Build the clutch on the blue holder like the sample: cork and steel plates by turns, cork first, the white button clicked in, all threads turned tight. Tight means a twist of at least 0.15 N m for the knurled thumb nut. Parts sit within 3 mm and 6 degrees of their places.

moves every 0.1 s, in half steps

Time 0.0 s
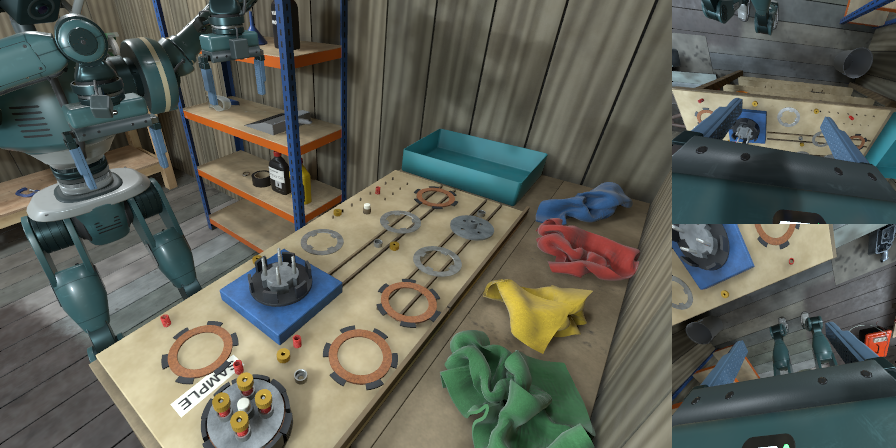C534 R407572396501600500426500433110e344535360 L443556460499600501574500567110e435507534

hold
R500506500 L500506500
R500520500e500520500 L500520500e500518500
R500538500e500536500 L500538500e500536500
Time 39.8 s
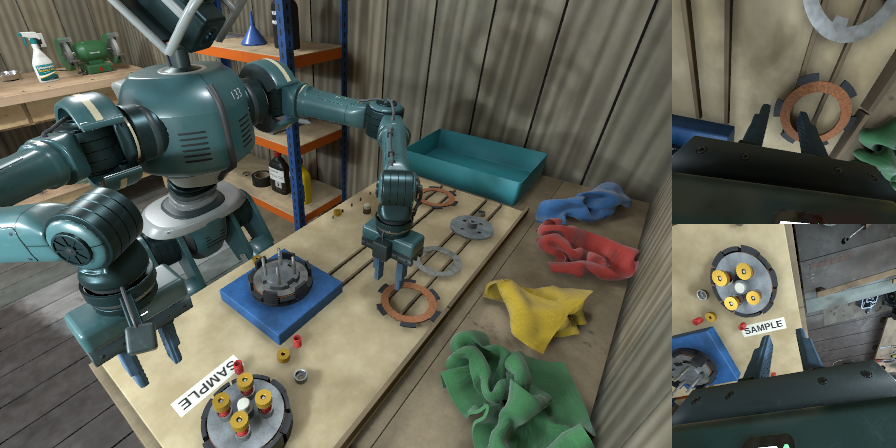C534 R442603321500600500435500424034e370560335 L524632390500600501576501436038e527571465

L496540500503502499500
L498524499
L500512500
hold
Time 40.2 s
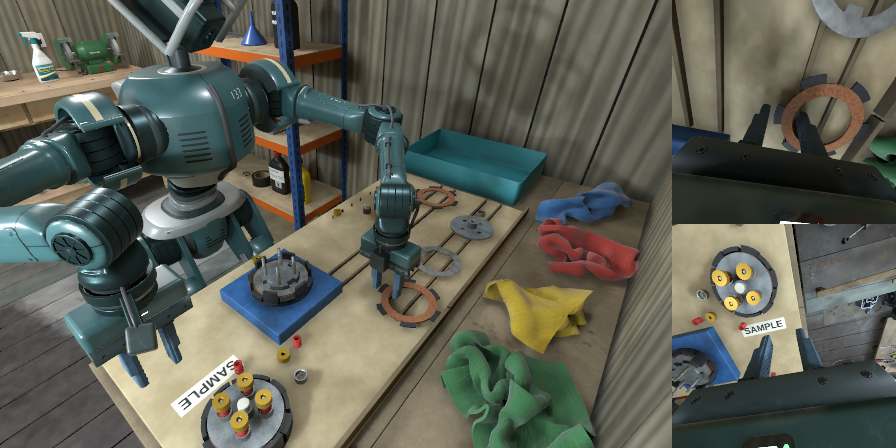C534 R442603321500600500435500424034e370560335 L523637390501600502576501435038e526574464

hold
L500500500500500500462
hold
hold
hold
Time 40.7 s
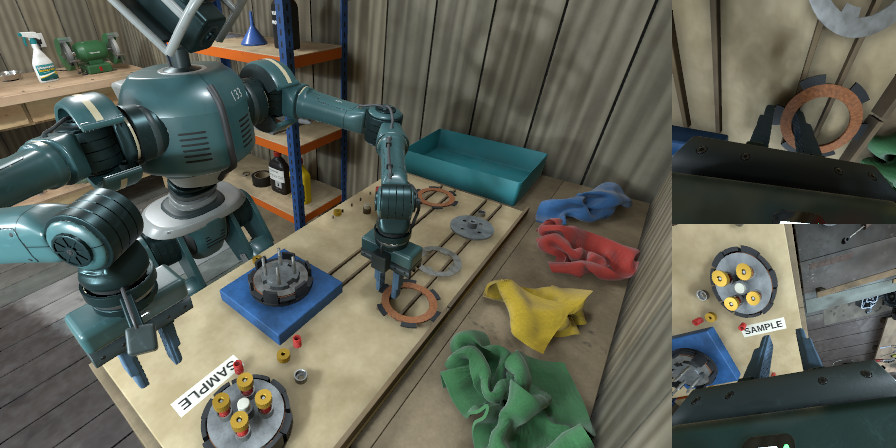C534 R442603320500600500435500424034e370560335 L524637390501600502576500435027e526574464

hold
hold
hold
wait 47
L492462505
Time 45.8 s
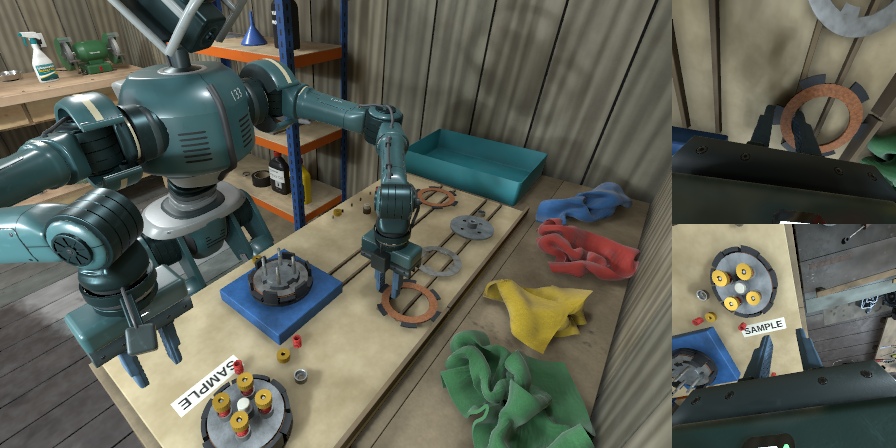C534 R442603321500600500435500424034e370560335 L524637390501600501576500435027e526574464

L485424505502504501500e506460506
L461394506502530501500e506446506
L440404510502560501500e505450503
L424428512502580501500e502466501
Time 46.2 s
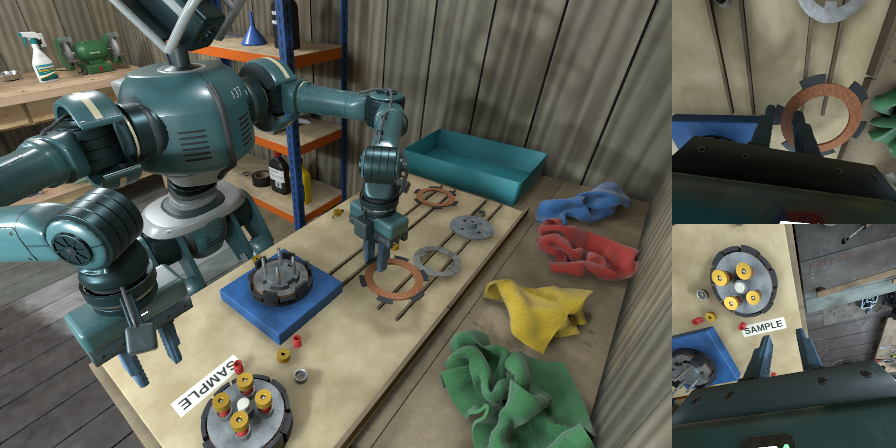C534 R442603321500600500435500424034e370560335 L515618392501600502555501416026e527565465

L421446515502586501500e498472496
L421456515503586502500
L422462516504586500500
L423460511503588499500
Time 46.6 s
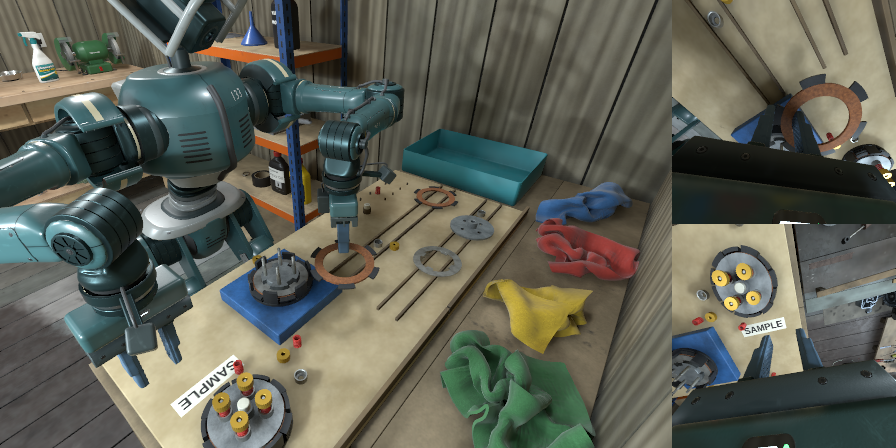C534 R442603321500600500435500424034e370560335 L499609395502600503495504400026e526560463

L421462515503588499500
L412466517503586499500e482476472
L408476516502580501500
L429512513502556501500
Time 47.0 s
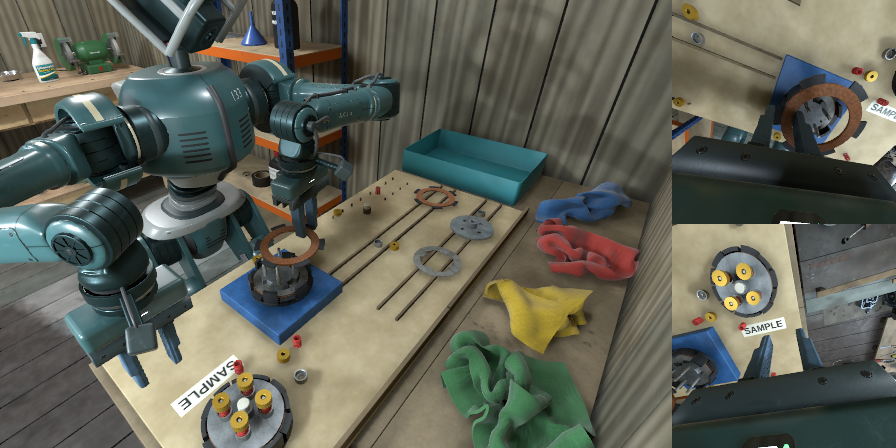C534 R442603321500600500435500424034e370560335 L483603398505600503445505417026e523556458

L458544507502528501500
L483542504500510500500
hold
L500502500
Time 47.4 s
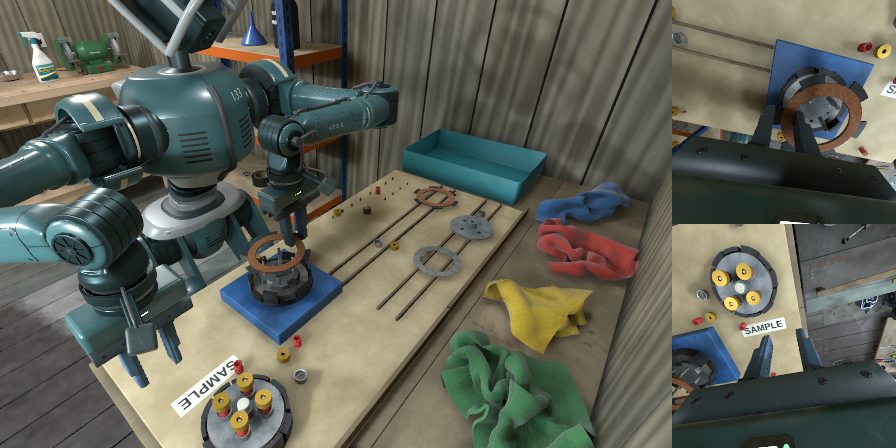C534 R442603321500600500435500424034e370560335 L477609399505600503434505425026e522560456

hold
hold
hold
L501500498
L504504498
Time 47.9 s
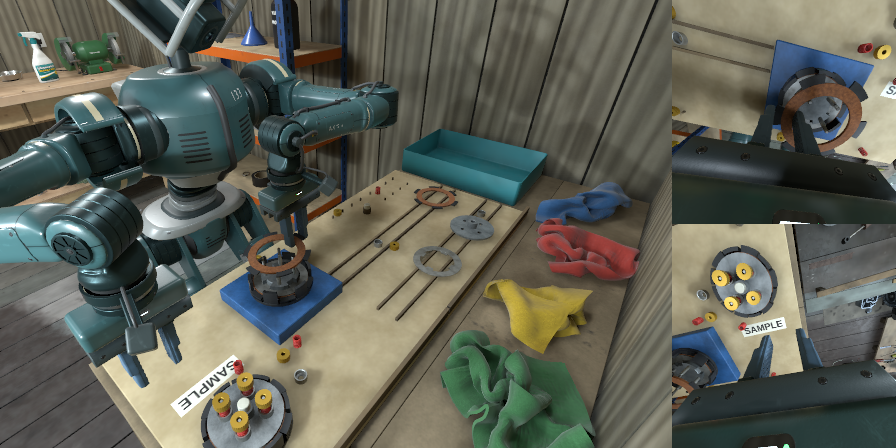C534 R442603321500600500435500424034e370560335 L478609398505600503434505425026e522560456

L503514499502500497500
L500524500506500494500
L498532499
L500534500
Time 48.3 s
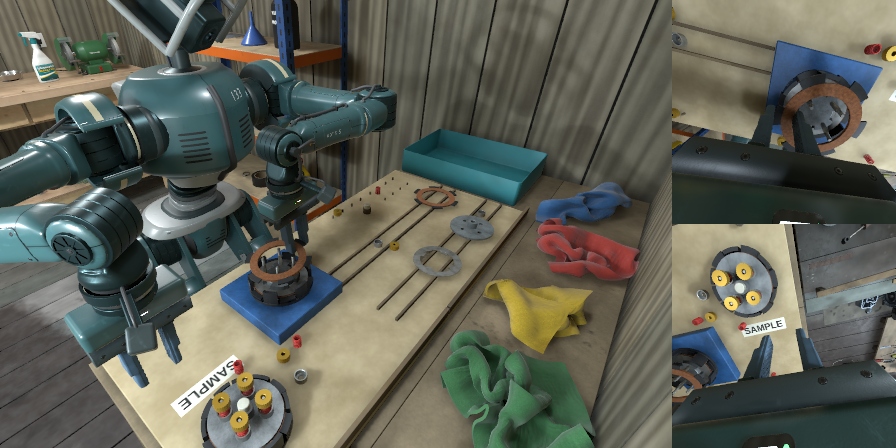C534 R442603321500600500435500424034e370560335 L478614398508600506435509425026e521561454

L502534501500500500500
L500528500
L498524499
L500520500
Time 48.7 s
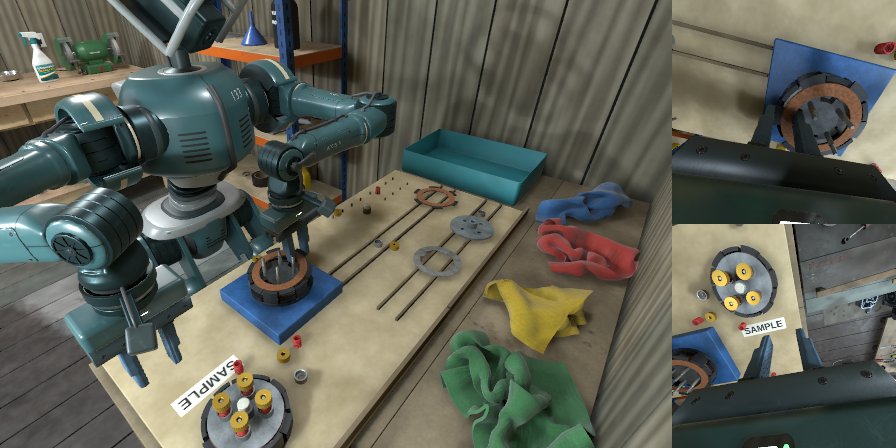C534 R442603321500600500435500424034e370560335 L478620398508600506435509425026e521565454

L500514500
L500508500499500502510
L500504500497500501508
hold
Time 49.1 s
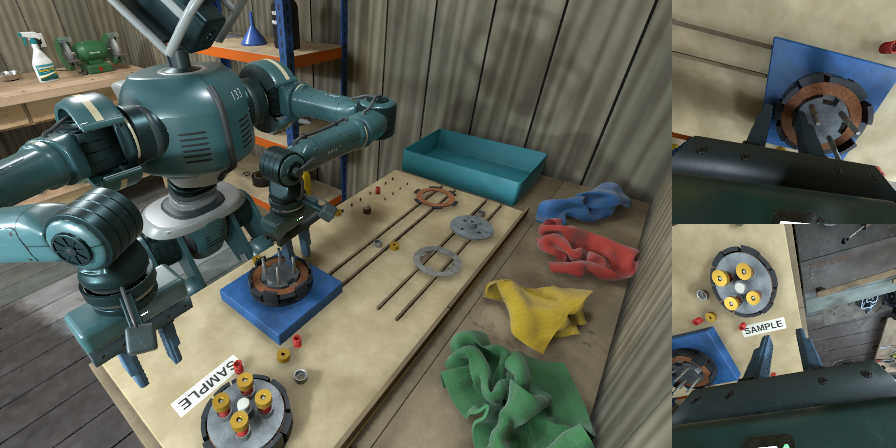C534 R442603321500600500435500424034e370560335 L478622398507600505434508425034e521566455

hold
hold
hold
L500460500
L503418499e501450503
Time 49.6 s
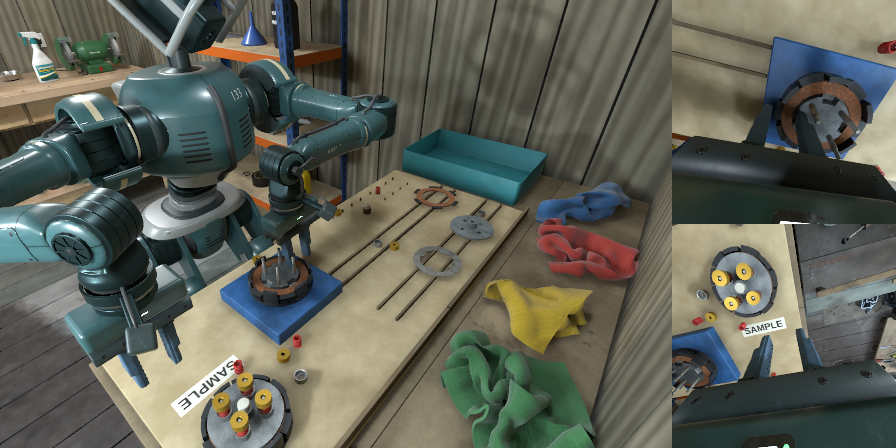C534 R442603321500600500435500424034e370560335 L478620398507600505434508425034e521565455

Re497496501 L511386502499500502500
L525388508
L564430518
L600488528499498502500
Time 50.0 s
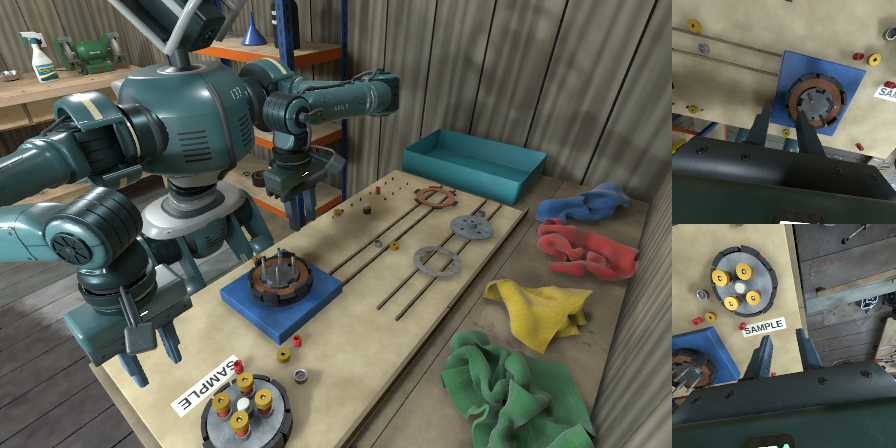C534 R442603321500600500435500424034e370560335 L484599400507600504434507425034e523554459

L623526533
L625540537498500503500
L623544536
L622544535499500502500
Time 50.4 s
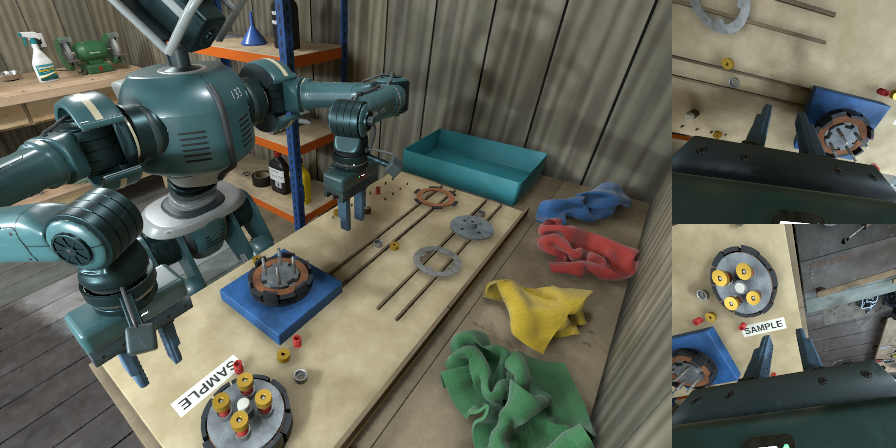C534 R442603321500600500435500424034e370560335 L506605406504600503435505424034e532560477

L622544535499498502500
L622544535496498502500
L622544535e509516555
L622544535497500501500e505510541
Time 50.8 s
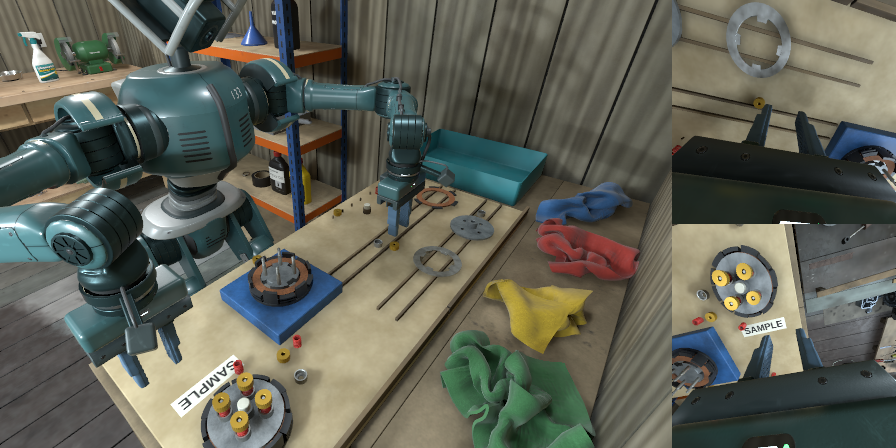C534 R442603321500600500435500424034e370560335 L534615414502600501435502424034e534565489

L620542534499500502500
L616542533
L597544529
L572542521498500499500
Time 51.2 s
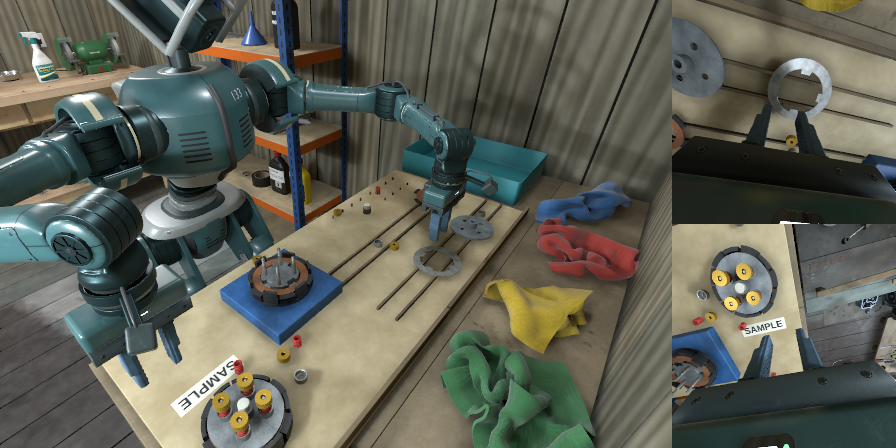C534 R442603321500600500435500424034e370560335 L555623420500600501435500424034e535568493

L536526510
L512508503
hold
hold
hold
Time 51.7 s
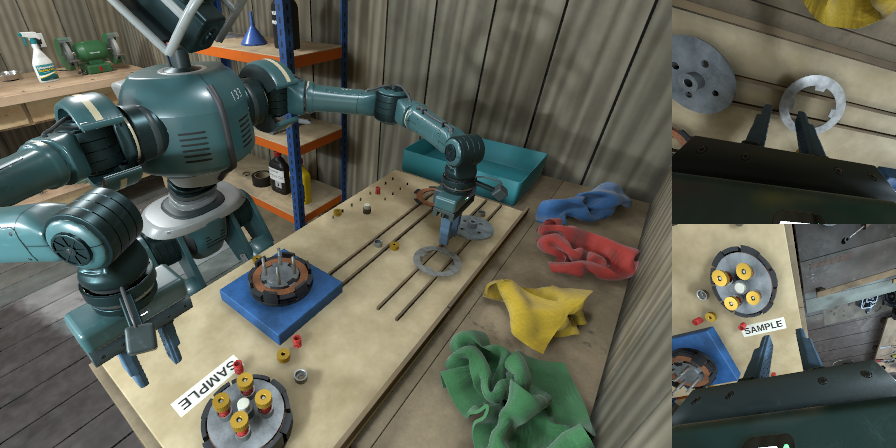C534 R442603321500600500435500424034e370560335 L562627422500600500435500424034e534570493

hold
L498500499
L497500498
hold
hold
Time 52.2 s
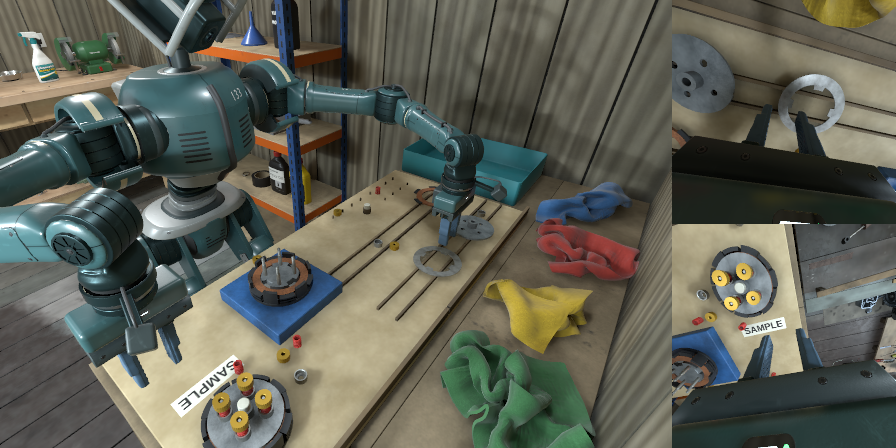C534 R442603321500600500435500424034e370560335 L562627422500600500435500424034e534570493

hold
L499524497500502500500
L500546496501504498500
L499548497
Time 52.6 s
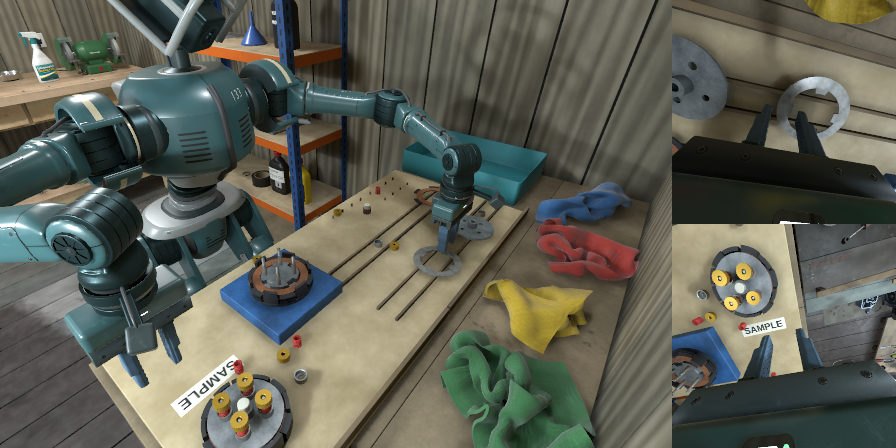C534 R442603321500600500435500424034e370560335 L562633422501600500434501425034e534572492

L501530498
L500514500
L500506500
hold
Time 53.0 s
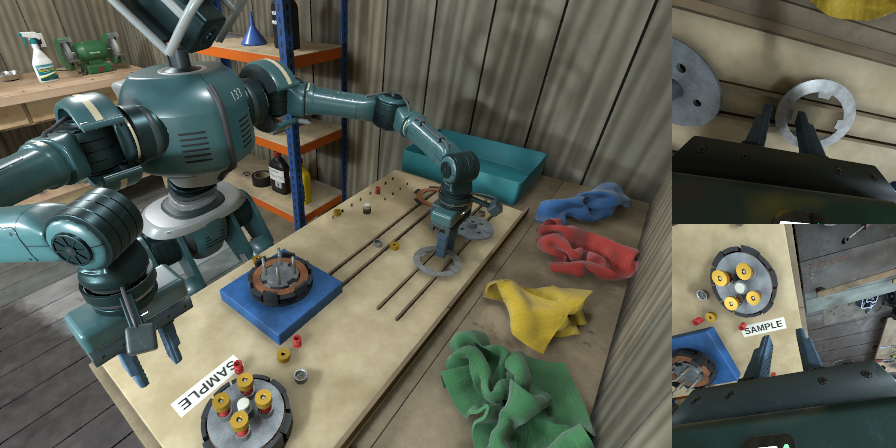C534 R442603321500600500435500424034e370560335 L562636421501600500434501425034e534574492

L500502500500500500466
hold
hold
hold
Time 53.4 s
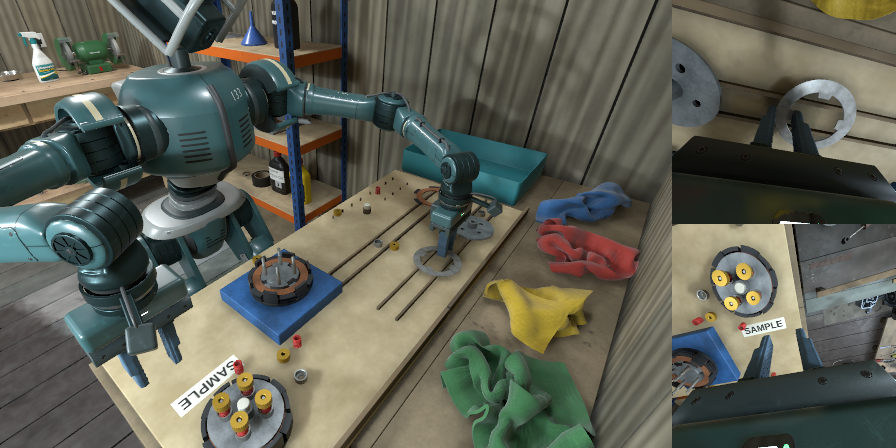C534 R442603321500600500435500424034e370560335 L562636421501600500434501425022e534574491

hold
hold
L497462498
L488426497
L459412487e504458505
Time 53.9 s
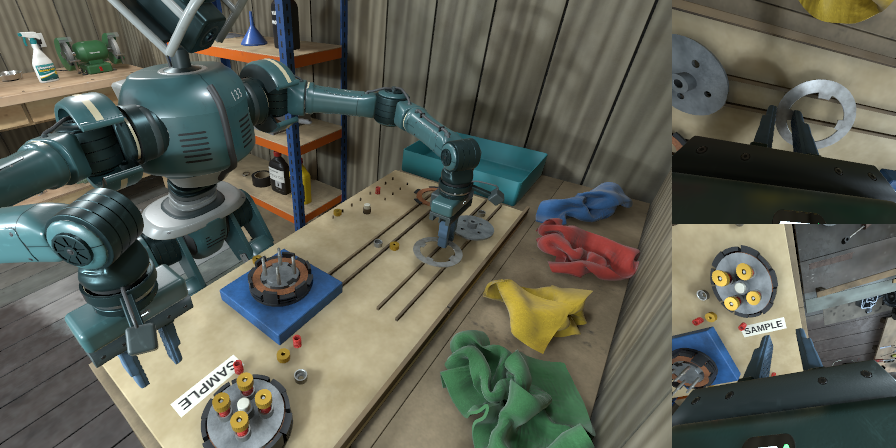C534 R442603321500600500435500424034e370560335 L561629421501600500434501425022e534571492

L426424478
L401444470
L389464467502500501500
L383474466
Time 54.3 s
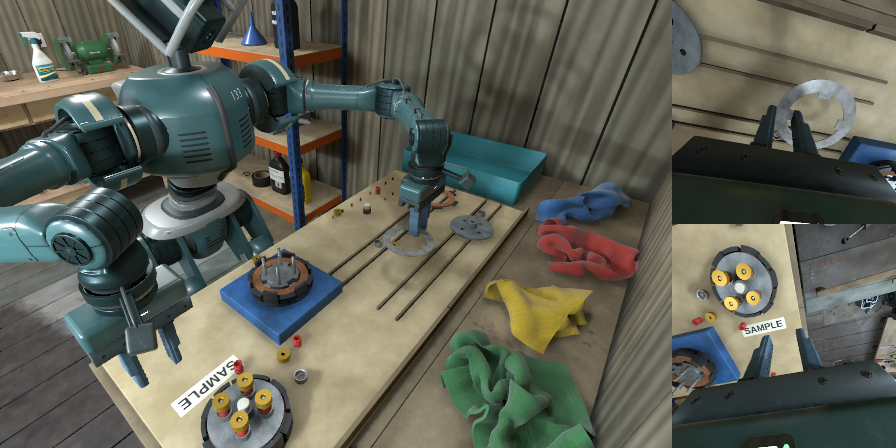C534 R442603321500600500435500424034e370560335 L540617415502600501434502425022e534566491

L383476466503498499500e496488465
L383476466e492486455
L382476467e489482449
L382476467500500500500
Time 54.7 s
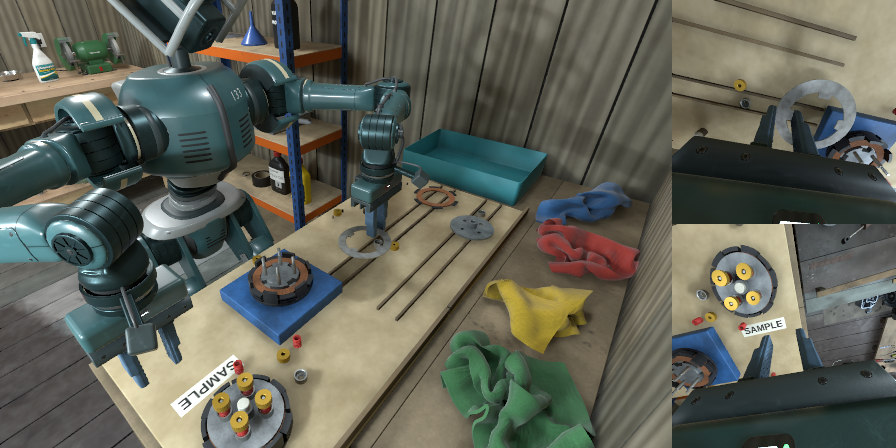C534 R442603321500600500435500424034e370560335 L515612408503600502435504424022e533563482

L383476466
L383474466500500500500
L383476466
L384478467503500499500
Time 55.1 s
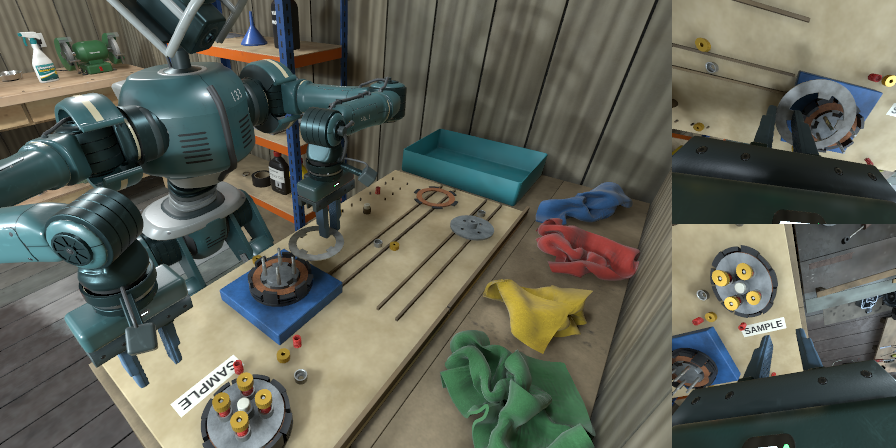C534 R442603321500600500435500424034e370560335 L494607402504600502435504424022e528560467

L391486468
L414510475
L444530484e479510466
L474528493e489504484
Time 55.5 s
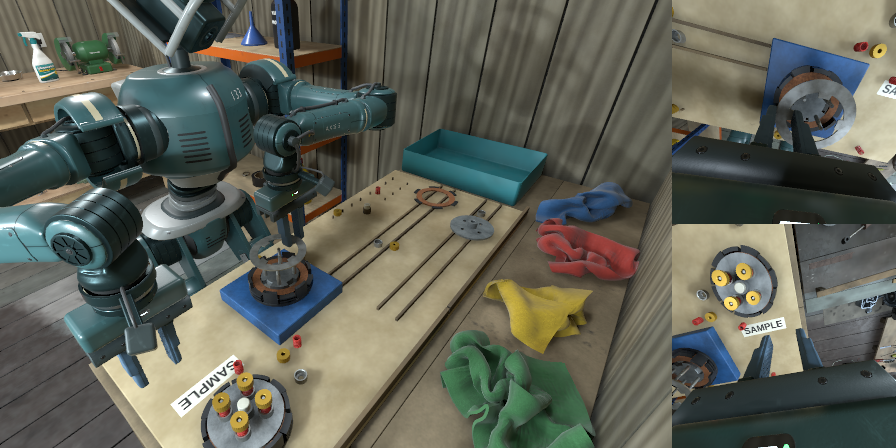C534 R442603321500600500435500424034e370560335 L476609397505600504435506424022e521560454

Le498504496
hold
hold
hold
hold
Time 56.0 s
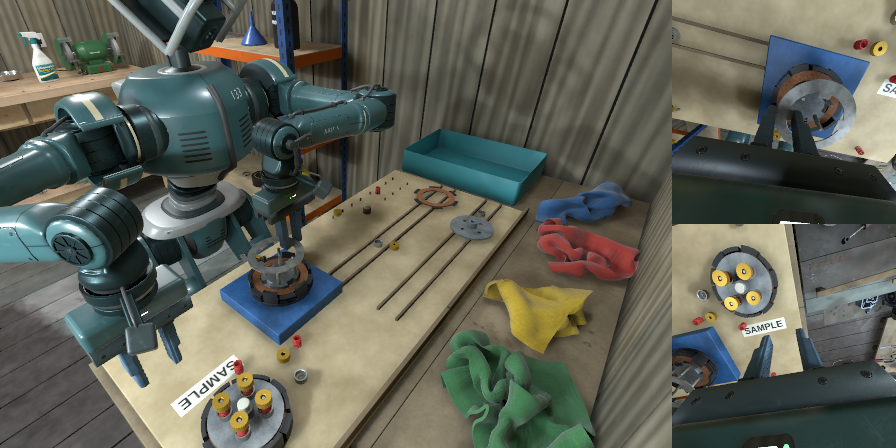C534 R442603321500600500435500424034e370560335 L475610397504600503435505424022e520561454

hold
L502500501
hold
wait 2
L500514500504496493500
